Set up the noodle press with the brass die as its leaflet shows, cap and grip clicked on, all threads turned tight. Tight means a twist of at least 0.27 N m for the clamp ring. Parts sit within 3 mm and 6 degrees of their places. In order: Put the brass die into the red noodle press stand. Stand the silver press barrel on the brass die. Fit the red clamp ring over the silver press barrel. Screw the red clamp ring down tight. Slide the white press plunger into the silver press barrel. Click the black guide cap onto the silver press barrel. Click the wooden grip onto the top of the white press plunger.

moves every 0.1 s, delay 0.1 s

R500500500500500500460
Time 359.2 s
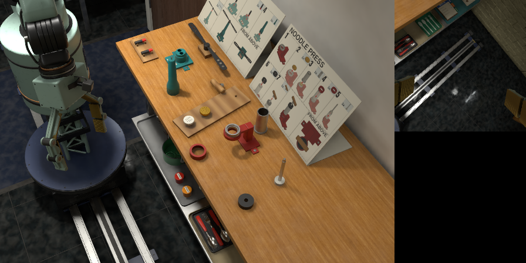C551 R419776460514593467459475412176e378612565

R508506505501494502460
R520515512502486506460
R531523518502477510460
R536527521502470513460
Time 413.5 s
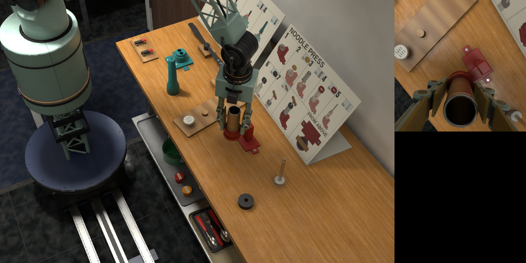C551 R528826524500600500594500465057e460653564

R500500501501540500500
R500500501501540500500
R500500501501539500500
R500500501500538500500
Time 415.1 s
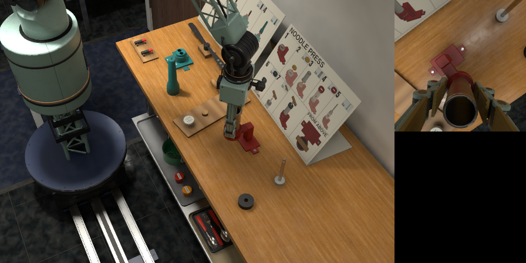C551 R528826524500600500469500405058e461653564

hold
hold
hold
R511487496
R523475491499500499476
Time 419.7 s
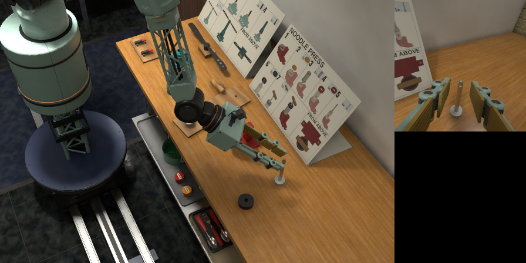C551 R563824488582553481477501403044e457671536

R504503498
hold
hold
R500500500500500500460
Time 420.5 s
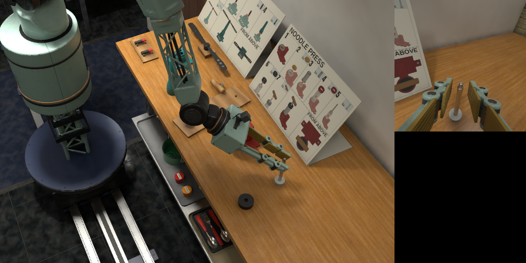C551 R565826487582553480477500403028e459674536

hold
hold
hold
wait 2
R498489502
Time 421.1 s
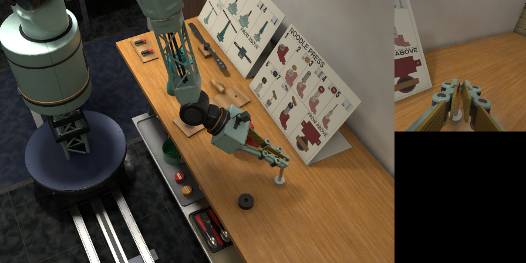C551 R565826487582553480477500403011e459674536

R495476504
R489465510500500500500
R484461516
R481457519
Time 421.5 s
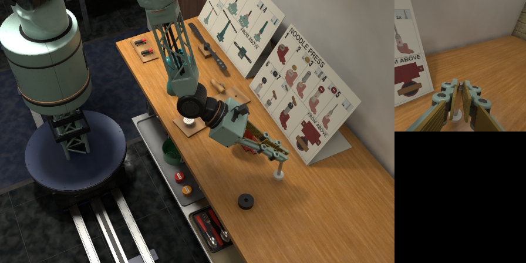C551 R563817489582553480476500403011e455666540

R481457519
R481458519
R480458519
R478459521
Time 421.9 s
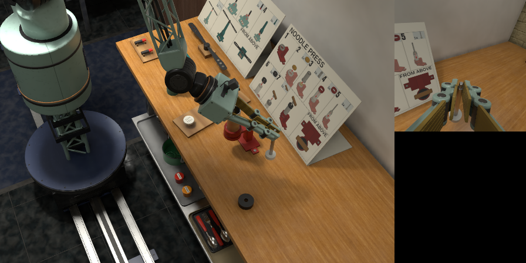C551 R554799497582553479476499403011e445649549

R476462524
R474466526
R472469528
R470474530
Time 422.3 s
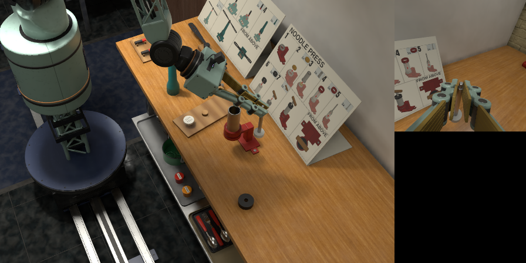C551 R543782507582553479476499403011e432633561

R469478531
R471482529
R475488526
R483499518
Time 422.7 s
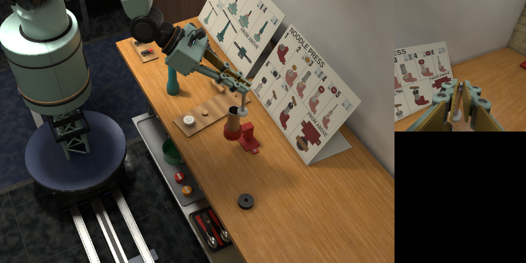C551 R530772520583552479476499403011e420622572

R492508509
R498509503
hold
hold
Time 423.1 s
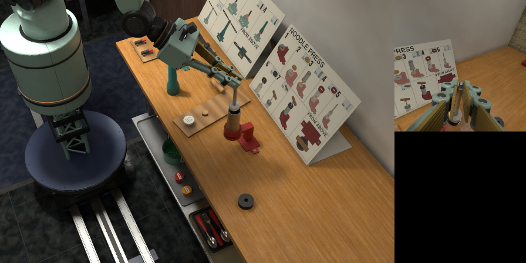C551 R525773525583553480477500403011e419620573

hold
R502504500
R503508501
R503511500
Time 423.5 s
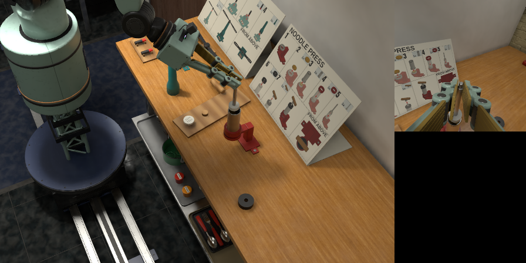C551 R525773525582553480477500403011e419621573

R501512500
R500514500
R500518500
R500526500
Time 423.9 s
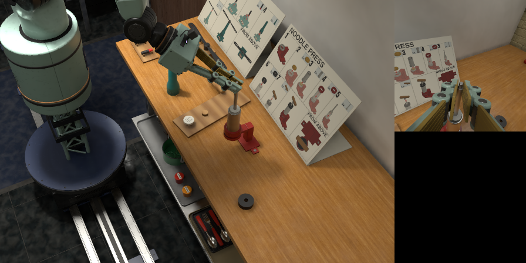C551 R526779525582553480477500403011e423624569

R500534500
R500534500
R499530500
R500522500
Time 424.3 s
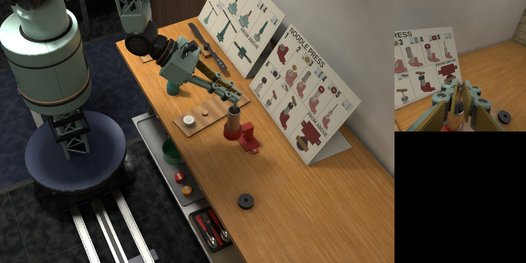C551 R526792525583552480477500403011e433633561

R500515500
R500510500
R500508500
R500504500
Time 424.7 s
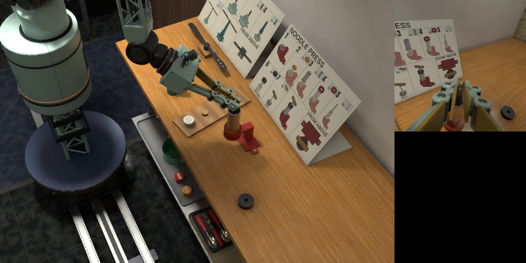C551 R526799525583553480477500403011e438639557

hold
hold
R500501500500500500521
hold
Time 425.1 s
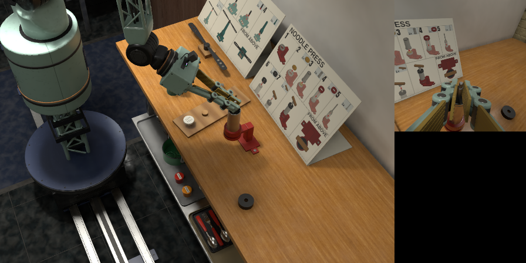C551 R526800525583552480477500403011e439640556

hold
hold
hold
hold
R489489502
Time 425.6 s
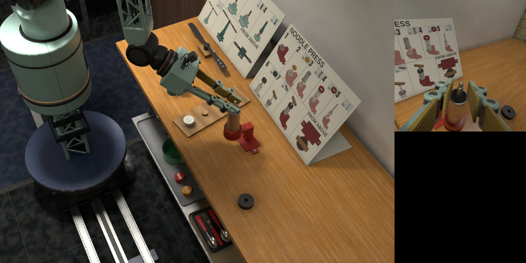C551 R526800525583552480477500403032e439640556

R478480500500500500540
R470486489500501500540
R471505474501502501540
R477520464501503501540
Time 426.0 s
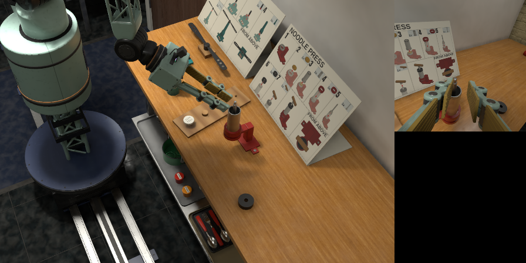C551 R516795522582553479475499403036e431635557

R484526460500503500534
R496530459500504500500
R503531459500505501500
R510531462500506501500
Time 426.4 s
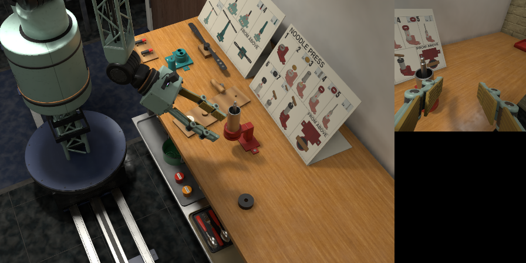C551 R512807505581553476471501404076e430644541

R515531463500507501500
R517531463499507501500
R518530464499506501500
R519531465499506501500
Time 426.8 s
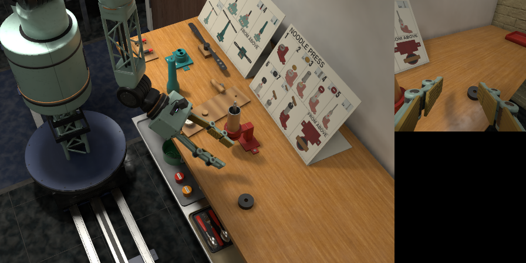C551 R518820488579554470464501407076e436657531

R519531465499506501500
R518530469499505501500
R517528474499504501500
R515523483
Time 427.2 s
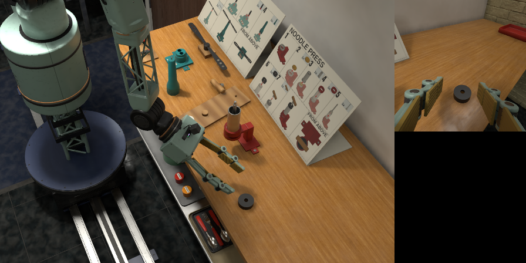C551 R526834474577554466459501409076e443671523

R511518491
R506510498499502500500
hold
hold
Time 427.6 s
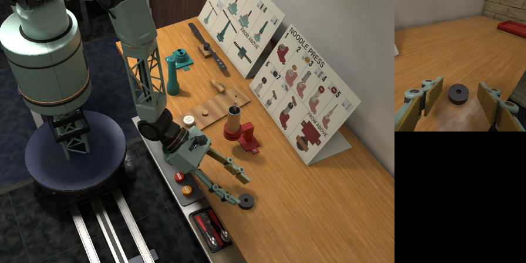C551 R530840470576554464457500410076e448679520

hold
R505508497
R508516495
R510520494
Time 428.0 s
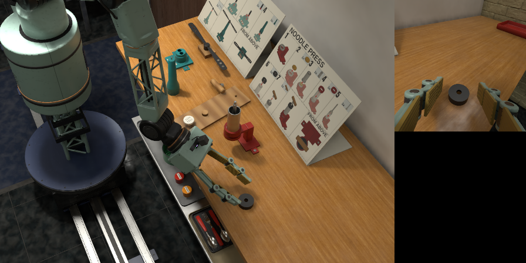C551 R531842469576554464457500410076e449680521

R509517495500500500500
R507514496
R505511498
R503504499
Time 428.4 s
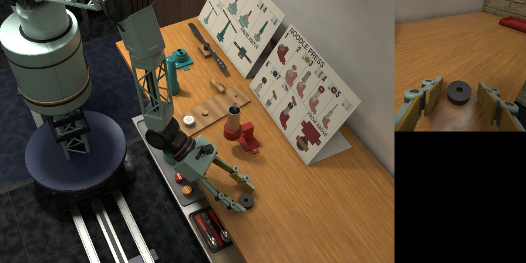C551 R535850467576555464457500410076e452688518

hold
hold
R500500500500500501462
hold
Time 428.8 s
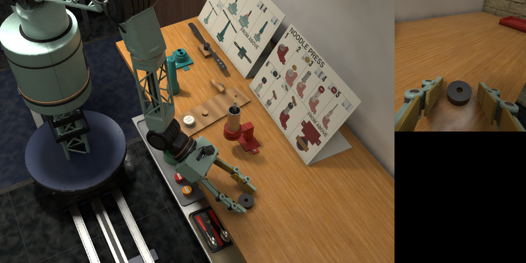C551 R535850467576555464457500410076e453689518

hold
hold
hold
hold
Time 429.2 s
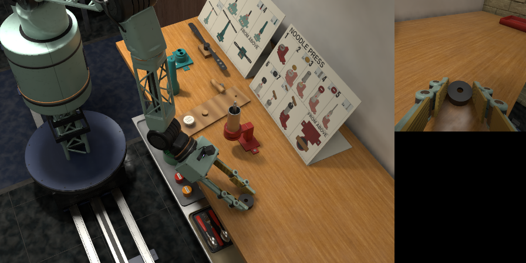C551 R535850467575555464457500410051e453689518

hold
hold
R499489503
R498477507
R497465516500499500500
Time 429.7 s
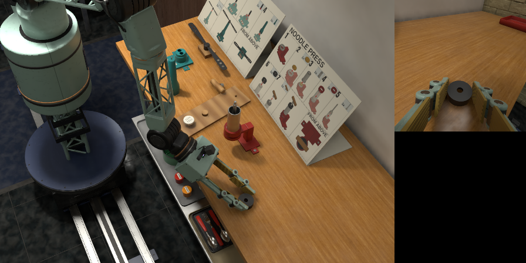C551 R535849468575555464457500410051e453688519

R497461524500498500500
R496458528500497500500
R496458528501496500500
R496458528501495500500
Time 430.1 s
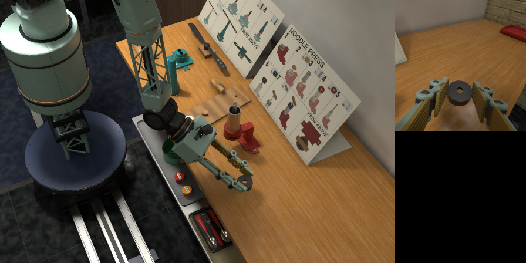C551 R533832477576555465459499409051e449672528

R496458529501495500500
R496458529501495499500
R496458528501495499500
R496458528500494500500
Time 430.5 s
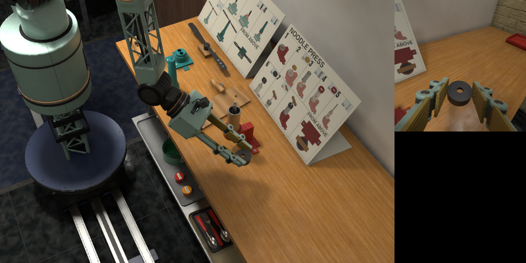C551 R531814489578555469464499407051e442655539

R496458529501494500500
R496458529501495499500
R495460531501495499500
R495465536501495500500
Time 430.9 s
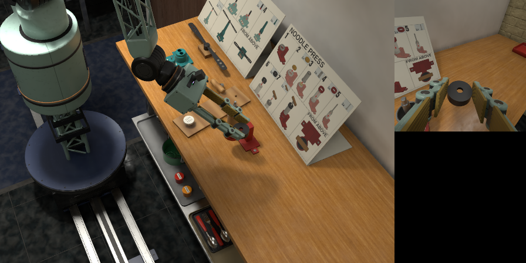C551 R529796502580554474470500405051e433639551

R494473540500496500500
R494485541500497500500
R495496538501497499500
R497507524
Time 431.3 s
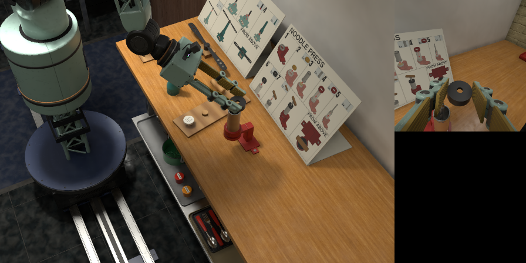C551 R526784518581554478474499403051e426628565

R499513511
R500510503501498500500
hold
hold
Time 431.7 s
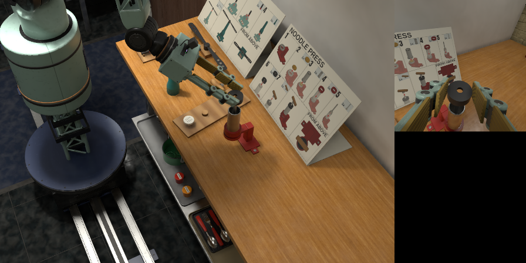C551 R525788525582554480476500403051e429629565

hold
R502506500499500501500
R503512501
R503516500
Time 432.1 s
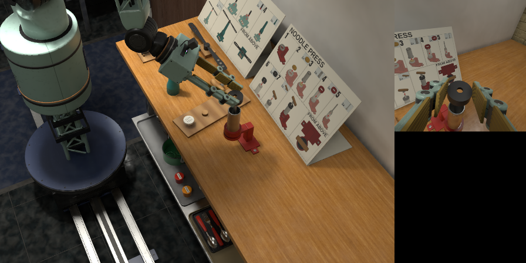C551 R525788525581555480477500403051e429630564

R500516500
R499517500500500501500
R500518500
R500515500
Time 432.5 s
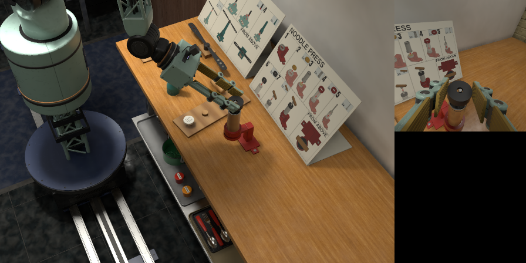C551 R526795525581555480477499403051e435635561

R499512500
R499510500
R500509500
hold
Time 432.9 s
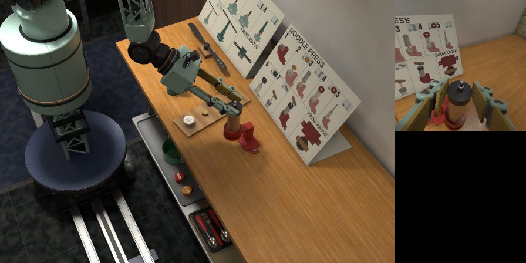C551 R526801525581555480477499403051e439639558

R500501500
hold
hold
R501503500
R501505500
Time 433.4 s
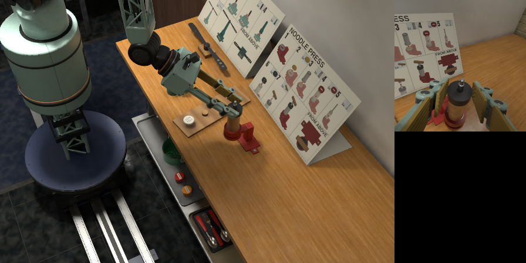C551 R526802525581555480477499403051e439640557

R501507500
R502508500
R503509499
R503510499
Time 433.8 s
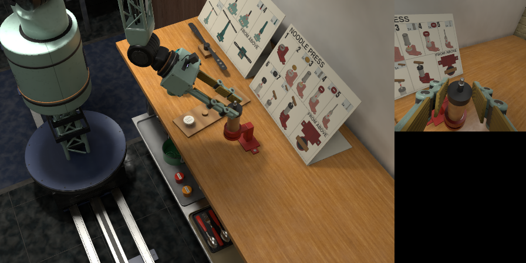C551 R526803525581554480477499403051e440641556

hold
hold
R502506500
R501503500
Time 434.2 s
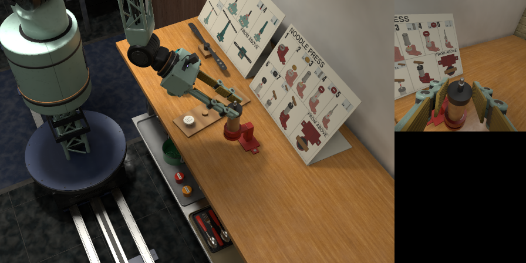C551 R526803525582554480477499403051e440641556

R501501500
R501499500
hold
R500498500
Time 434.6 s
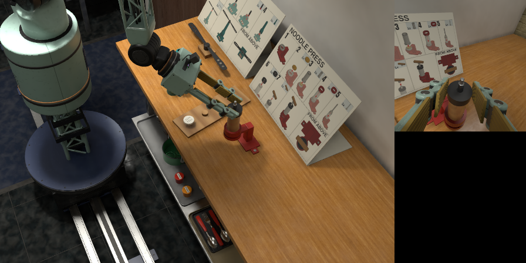C551 R526803525581555480477499403051e440640557

hold
hold
R500499500
R500500500500500499514
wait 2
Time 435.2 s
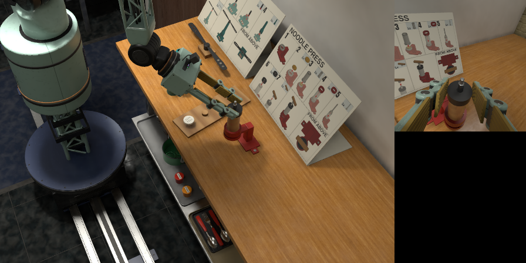C551 R526803525581555480477500403051e440640557

R500501501
hold
R500501500
hold
hold
